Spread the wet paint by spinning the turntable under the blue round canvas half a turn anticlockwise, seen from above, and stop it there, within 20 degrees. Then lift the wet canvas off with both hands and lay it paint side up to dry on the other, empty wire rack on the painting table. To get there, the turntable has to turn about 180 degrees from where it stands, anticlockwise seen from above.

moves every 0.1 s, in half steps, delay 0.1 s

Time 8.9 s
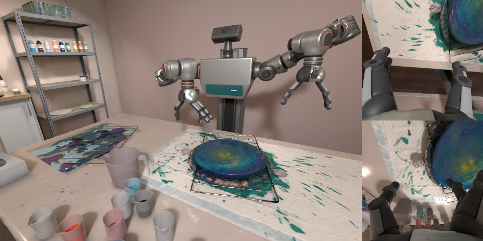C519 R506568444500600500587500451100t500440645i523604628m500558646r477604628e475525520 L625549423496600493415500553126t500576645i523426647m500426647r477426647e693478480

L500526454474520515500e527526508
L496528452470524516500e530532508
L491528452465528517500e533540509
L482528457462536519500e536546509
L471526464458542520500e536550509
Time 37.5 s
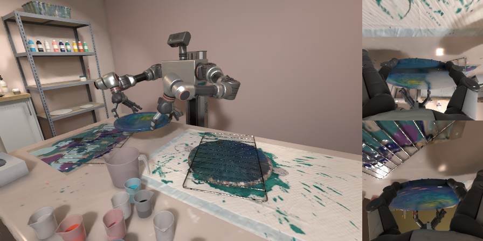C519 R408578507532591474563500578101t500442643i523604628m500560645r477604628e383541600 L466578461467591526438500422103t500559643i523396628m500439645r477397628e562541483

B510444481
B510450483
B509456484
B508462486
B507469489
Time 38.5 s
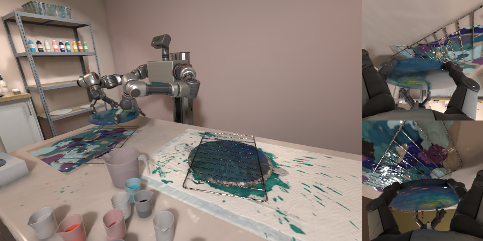C519 R365578537530591471569500572101t500442643i523604628m500560645r477604628e345541635 L419578486470591529431500427103t500559643i523396628m500439645r477397628e512541502

hold
hold
hold
hold
hold
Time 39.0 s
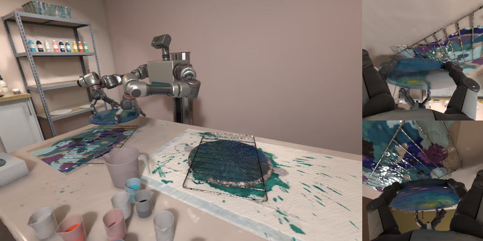C519 R365578537530591471569500572101t500442643i523604628m500560645r477604628e345541635 L419578486470591529431500427103t500559643i523396628m500439645r477397628e512541501

R504500488 L483500499500502500500
R493504482498502499500 L471504492500504500500
R484510475498504499500 L458512483502504501500
R476518469498504499500 L450518476502504501500
R471532465498504499500 L442532470500506503500
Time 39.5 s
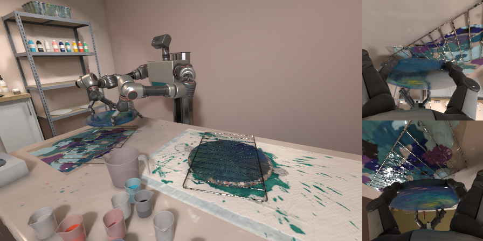C519 R361580534529591471571500571100t500442643i523604628m500560645r477604628e347541633 L414580482471591530430501429102t500559643i523396628m500440646r477397628e506541502

R470548464498506499500 L439548468499506502500
R474564468 L445564473499506502500
R481572473497504500500 L455572480
R492570478 L467572490499502502500
R499564484 L477566497499502502500
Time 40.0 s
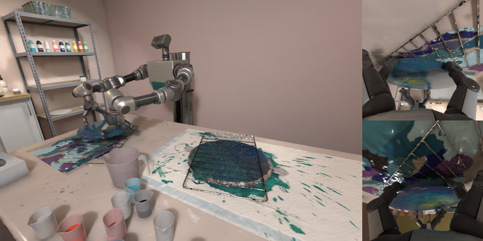C519 R352596527528591470574499568099t500442643i523604628m500559646r477604628e353544627 L403596473472591531427501432101t500559643i523396628m500440646r477397628e486543505

R506556489 L482556504
R507546491 L488546506
R509534492 L489534507
R511522493 L489524507
R509514495498500499500 L492514507
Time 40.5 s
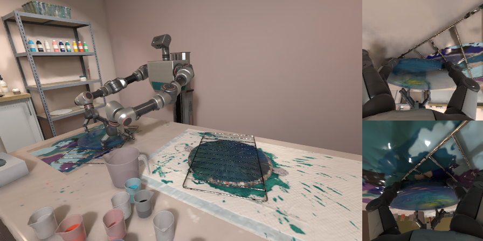C519 R351609526528591469574500567098t500442643i523604628m500559646r477604628e358550624 L401609471472591531426500433100t500558643i523396628m500441646r477397628e479549508

R508508496 L494508505
L494504505
Rt500497502m500499501
Rt500495503m500499502
Rt500497503m500497503
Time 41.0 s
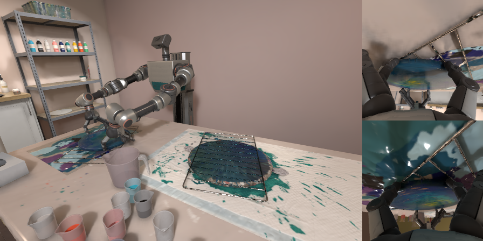C519 R351611527528591469574499567100t500441644i523604628m500559646r477604628e358551624 L401611471472591531426500433098t500557643i523396628m500442646r477397628e478549509

R505500496m500496502 L495498504t500502502m500500501
R498498506t500503500m500497500 L502498497t500501500m500499500
R488496516t500503499m500499499 L513494487
R479488524t500501499m500501499 L522488474t500500499m500499499
R474480530t500493499i500492507m500508499r500492507 L528480471t500509500i500510508m500492500r500510508
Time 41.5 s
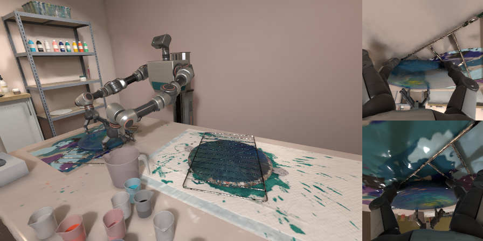C519 R349610529528591469574500567101t500440645i523604628m500558647r477604628e356552626 L403610469472591531426500433099t500558644i523396628m500441646r477397628e479549509

R478466531t500488500i500482513m500515500r500482513 L528464476t500514502i500519513m500485500r500518513
R486450535t500488500i500478514m500510501r500478514 L532450484t500514501i500521514m500490501r500520513
R502434540i500482511m500506501r500482511 L540436498t500509501i500518510m500495501r500518510
R516424545t500496500i500487506m500502500r500487506 L546424513t500503501i500512506m500497500r500512506
R528426549t500497500i500492504r500492504 L552424525t500503500i500508504r500508504
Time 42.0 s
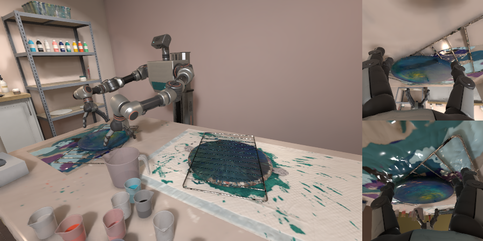C519 R347597538528591468574500567126t500427645i523581643m500573647r477581643e346549637 L412597465472591531426500432126t500574645i523420644m500428647r477419644e487545505

R535434550i500495502r500495502 L551434532
R533450543 L542450530r500503501
R524468531 L533468523
R515484517 L517486513i500501500
Rr500499500 L505496504
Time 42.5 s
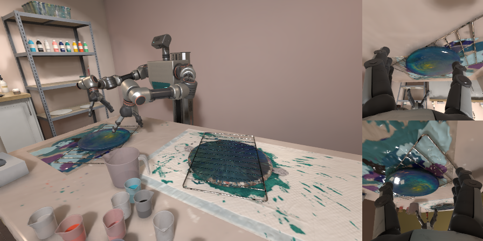C519 R354584549528591468574501567126t500424645i523575646m500574647r477575646e338545649 L424584472471591530426499432126t500576645i523425646m500426646r477426646e507541502

Ri500499500
R498502499
hold
hold
hold
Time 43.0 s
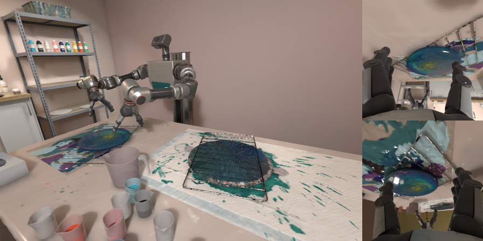C519 R354583549528591469574500567126t500424645i523574646m500574647r477574646e338545649 L424583473472591531426500433126t500576645i523426646m500426646r477426646e508541501

hold
hold
hold
hold
hold
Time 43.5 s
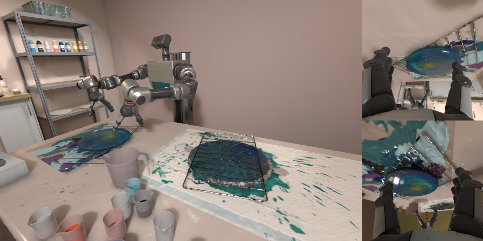C519 R354583549529591469574500567126t500424645i523574646m500574647r477574646e338545649 L424583473472591531426500433126t500576645i523426646m500426646r477426646e508541501

done
